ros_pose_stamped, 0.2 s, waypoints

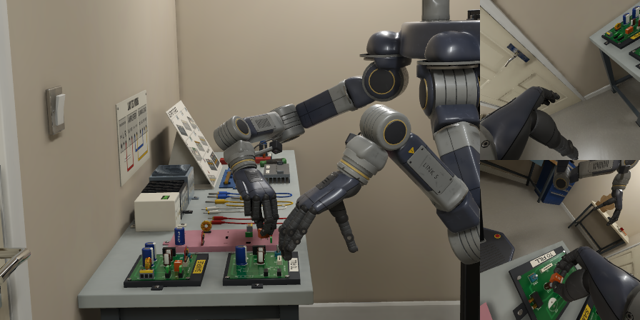R 433 0 885, -1 1 -100, -32 95 2, 12, tips 15 34 124, 23 61 125, 6 60 125, -10 42 56, -22 41 51. L 401 430 955, 0 0 -100, -100 0 0, 96, tips 15 12 123, 21 -106 124, 4 -106 125, -13 -107 122, -28 -104 102. Base. Camera 692 1740 1339, -12 -98 -17, -99 13 -3
right_pose: {position: {x: 0.4332, y: -0.0001, z: 0.8846}, orientation: {x: 0.164, y: -0.986, z: -0.008, w: 0.003}}
right_gripper: {position: 0.0116}
right_thumb: {thumb_x: 0.0147, thumb_y: 0.0340, thumb_z: 0.1239}
right_index: {index_x: 0.0231, index_y: 0.0609, index_z: 0.1248}
right_middle: {middle_x: 0.0061, middle_y: 0.0603, middle_z: 0.1248}
right_ring: {ring_x: -0.0099, ring_y: 0.0421, ring_z: 0.0561}
right_little: {little_x: -0.0217, little_y: 0.0413, little_z: 0.0509}
left_pose: {position: {x: 0.4015, y: 0.4303, z: 0.9555}, orientation: {x: 0.707, y: -0.707, z: -0.001, w: 0.001}}
left_gripper: {position: 0.0960}
left_thumb: {thumb_x: 0.0151, thumb_y: 0.0120, thumb_z: 0.1231}
left_index: {index_x: 0.0211, index_y: -0.1057, index_z: 0.1242}
left_middle: {middle_x: 0.0040, middle_y: -0.1062, middle_z: 0.1253}
left_ring: {ring_x: -0.0125, ring_y: -0.1069, ring_z: 0.1215}
left_little: {little_x: -0.0281, little_y: -0.1044, little_z: 0.1022}
base: {forward: 0.0000, left: 0.0000, turn_left: 0.000}

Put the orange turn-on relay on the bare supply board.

right_pose: {position: {x: 0.4318, y: 0.0110, z: 0.8846}, orientation: {x: 0.241, y: -0.971, z: -0.007, w: 0.004}}
right_gripper: {position: 0.0000}
right_thumb: {thumb_x: 0.0161, thumb_y: 0.0447, thumb_z: 0.1203}
right_index: {index_x: 0.0224, index_y: 0.0553, index_z: 0.1231}
right_middle: {middle_x: 0.0054, middle_y: 0.0547, middle_z: 0.1221}
right_ring: {ring_x: -0.0104, ring_y: 0.0416, ring_z: 0.0567}
right_little: {little_x: -0.0211, little_y: 0.0405, little_z: 0.0515}
left_pose: {position: {x: 0.4015, y: 0.4303, z: 0.9555}, orientation: {x: 0.707, y: -0.707, z: -0.001, w: 0.000}}
